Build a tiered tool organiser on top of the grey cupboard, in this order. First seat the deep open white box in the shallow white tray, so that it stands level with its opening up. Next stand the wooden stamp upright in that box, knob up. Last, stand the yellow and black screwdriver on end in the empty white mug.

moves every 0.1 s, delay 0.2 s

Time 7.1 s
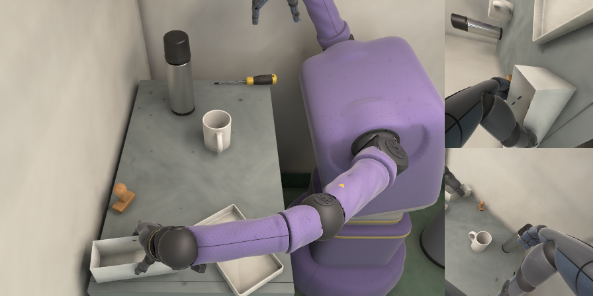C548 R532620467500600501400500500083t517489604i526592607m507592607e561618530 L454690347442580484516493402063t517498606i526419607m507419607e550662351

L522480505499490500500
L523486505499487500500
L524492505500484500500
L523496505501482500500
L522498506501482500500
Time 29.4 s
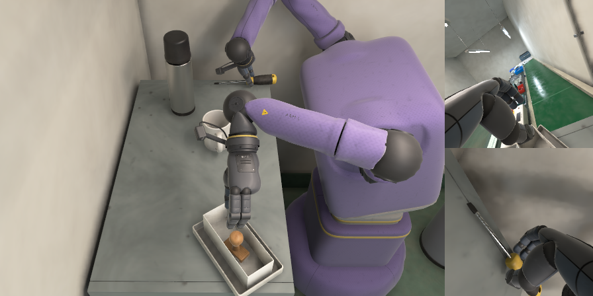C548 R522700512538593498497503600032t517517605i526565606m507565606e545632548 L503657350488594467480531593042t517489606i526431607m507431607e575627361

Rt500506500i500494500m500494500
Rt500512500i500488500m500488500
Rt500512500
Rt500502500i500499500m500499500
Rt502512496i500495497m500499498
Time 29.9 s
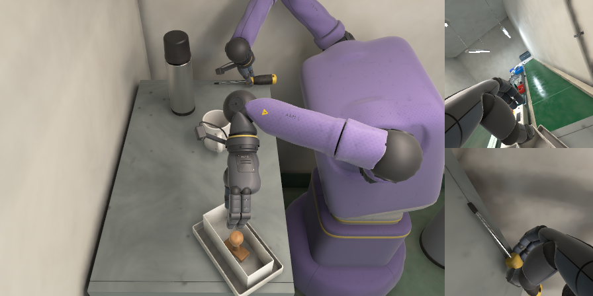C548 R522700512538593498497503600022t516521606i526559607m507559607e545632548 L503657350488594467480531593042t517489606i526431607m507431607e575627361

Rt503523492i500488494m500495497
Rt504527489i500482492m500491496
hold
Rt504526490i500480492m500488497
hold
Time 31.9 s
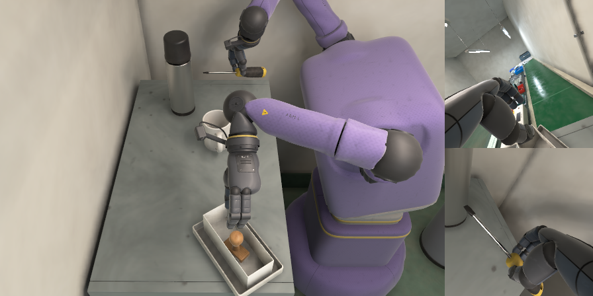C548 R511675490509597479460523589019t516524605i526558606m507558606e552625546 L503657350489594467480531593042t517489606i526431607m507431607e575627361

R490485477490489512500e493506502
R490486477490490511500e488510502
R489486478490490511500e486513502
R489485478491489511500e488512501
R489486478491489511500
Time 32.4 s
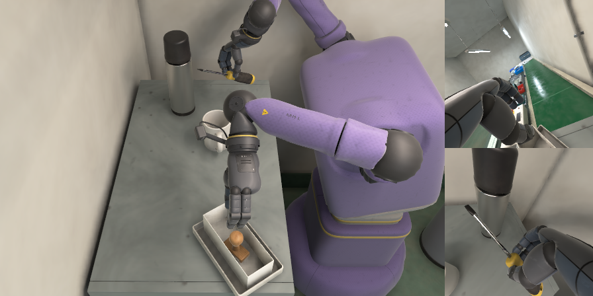C548 R504668477494592461438527574019t516524605i526558606m507558606e549628547 L503657350488594467480531593042t517489606i526431607m507431607e575627361

R490486477490489511500
R490485477490489511500
R489486478490490511500
R490487477490490511500
R492487477491489512500
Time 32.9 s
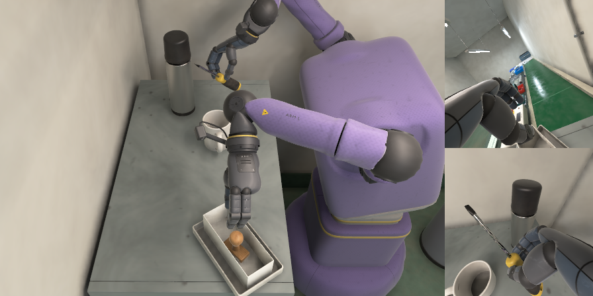C548 R497660463486582444419524554019t516524605i526558606m507558606e546631547 L503657350488594467480531593042t517489606i526431607m507431607e575627361

R494488476491489512500e495505498
R497490475490489511500e494506498
R500492474490489511500e493507496
R501493474490490511500
R501494475491491510500
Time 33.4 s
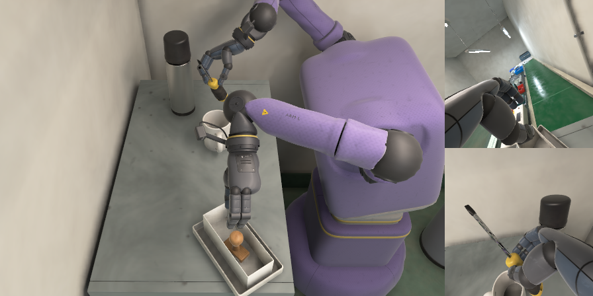C548 R494655449484567428406512532019t516524605i526558606m507558606e543634546 L503657350488594467480531593042t517489606i526431607m507431607e575627361

R502494478492491509500
R502496485494494507500
R502497492497496504500
R502497496498498502500
R501498498
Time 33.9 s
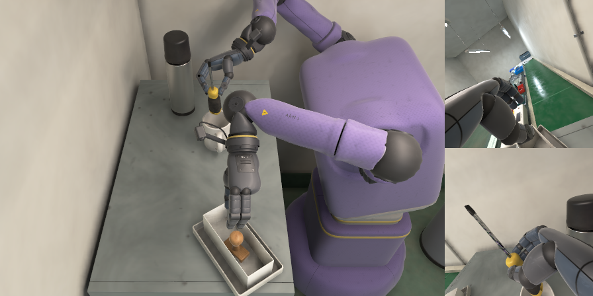C548 R494653438486556418402502518019t516524605i526558606m507558606e540637543 L503657350488594467480531593042t517489606i526431607m507431607e575627361

R501499500499500501500
hold
R501498501
hold
hold
hold
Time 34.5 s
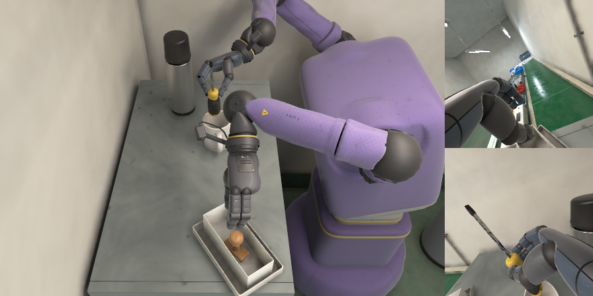C548 R494652437485554417402501518019t516524605i526558606m507558606e539638543 L503657350488594467480531593042t517489606i526431607m507431607e575627361

R503505502499500499500
R505512503498500499500e497504503
R505519504498500499500e495508507
R504523505498500499500e493511506
R502528505e491514505
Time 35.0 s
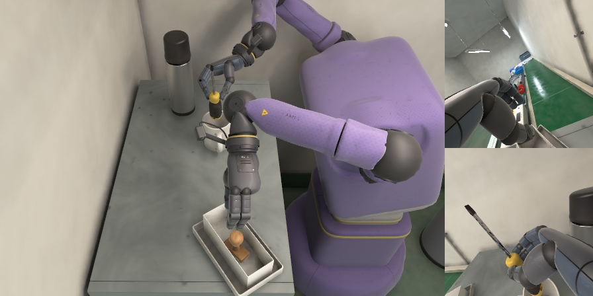C548 R495657438486553416402502518019t516524605i526558606m507558606e538639544 L503657350488594467480531593042t517489606i526431607m507431607e575627361

R503530504499500500500e490516504
R503529504e491515503
R502526504e492514502
R502519503e494511502
R501515503
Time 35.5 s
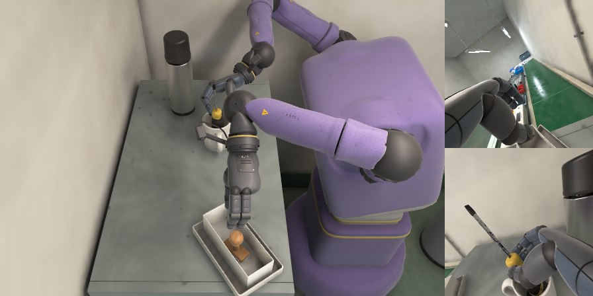C548 R496673439486551415402503518019t516524605i526558606m507558606e534646547 L503657350488594467480531593042t517489606i526431607m507431607e575627361

R501509502
R501504502
hold
R501500501
hold
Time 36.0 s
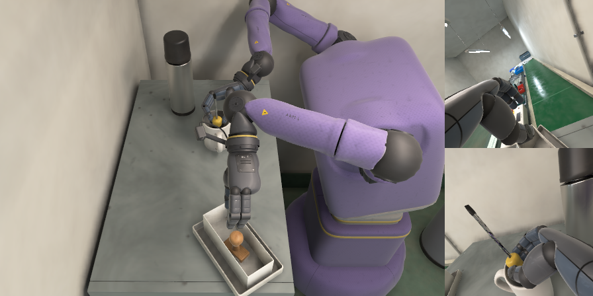C548 R496679440486551415402503518019t516524605i526558606m507558606e533649547 L503657350488594467480531593042t517489606i526431607m507431607e575627361

hold
Rt505521493i500485494m500492498
Rt502507498i500495498m500497499
Rt500499500i500501500m500501500
Rt500497500i500503500m500503500
Rt500496500i500505500m500505500
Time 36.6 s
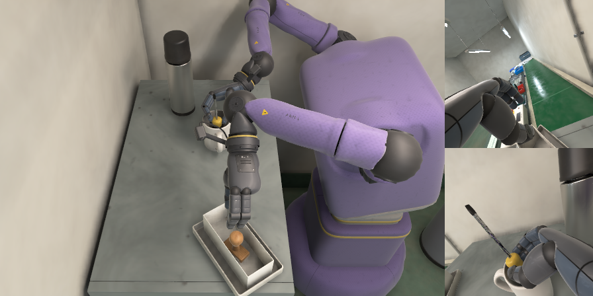C548 R496679440486551415402503518021t516522605i526559606m507559606e533649547 L503657350488594467480531593042t517489606i526431607m507431607e575627361

Rt500494500i500506500m500505500
Rt500495500i500503500m500502500
Rt500497500m500501500
hold
hold
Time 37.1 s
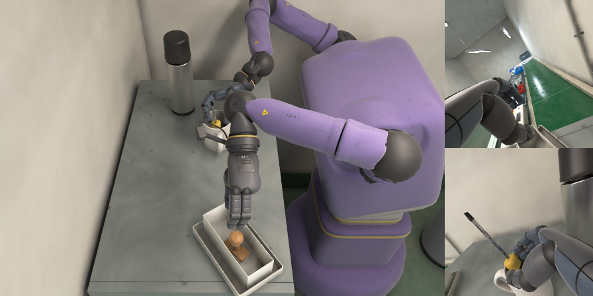C548 R496679440486551415402503518032t516516605i526564606m507564606e533649547 L503657350488594467480531593042t517489606i526431607m507431607e575627361

hold
R501493504t501491500i500509500m500510500
R501486506501500500500t501479500i500518501m500519501
R503480509501500501500t501482500i500517500m500521500
R505477511501500501500t500489500m500512500e510486509
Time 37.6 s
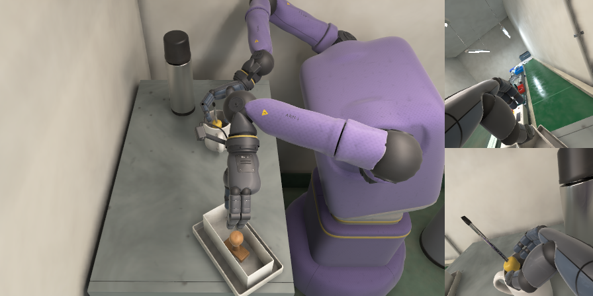C548 R496676441486552416402503518046t517509606i526571607m507571607e534648548 L503657350489594467480531593042t517489606i526431607m507431607e575627361

R510473512502499501500m500504500
R516470510502499501500
R520471507
R522473504
R519478501e511487501
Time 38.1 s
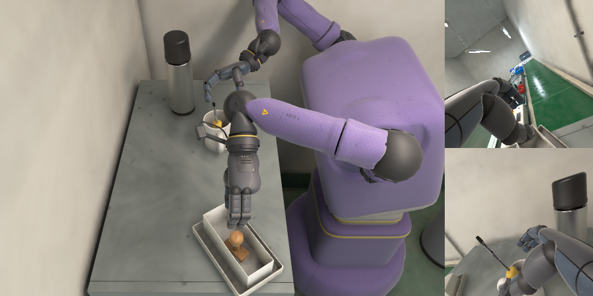C548 R502663446486554417402501517069t517498606i526582607m507582607e540639553 L503657350488594466480531593042t517489606i526431607m507431607e575627361

R514484500
R508491500
hold
hold
hold
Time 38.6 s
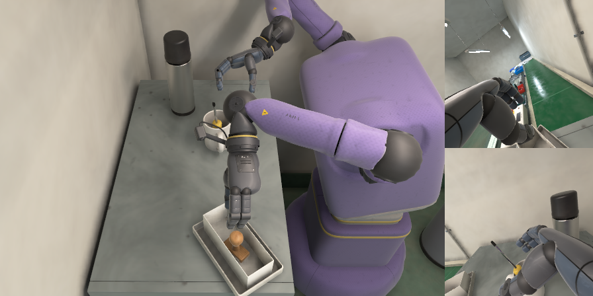C548 R508656446486554417402501517069t517498606i526582607m507582607e544635553 L503657350488594467480531593042t517489606i526431607m507431607e575627361

hold
hold
hold
hold
hold
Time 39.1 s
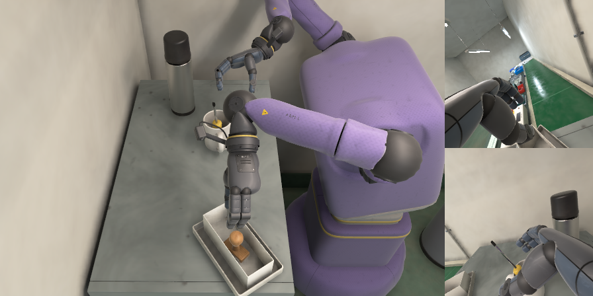C548 R508656446486554417402501517069t517498606i526582607m507582607e544635553 L503657350488594467480531593042t517489606i526431607m507431607e575627361

hold
hold
hold
hold
hold
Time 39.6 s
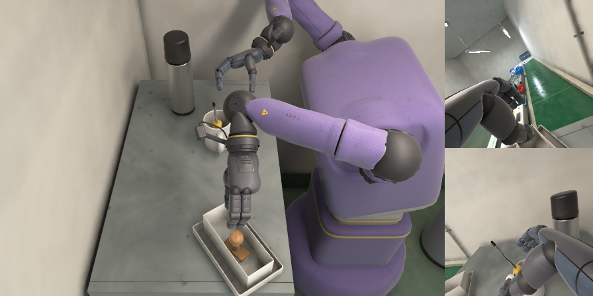C548 R508656446486554417402501517069t517498606i526582607m507582607e544635553 L503657350488594467480531593042t517489606i526431607m507431607e575627361

done
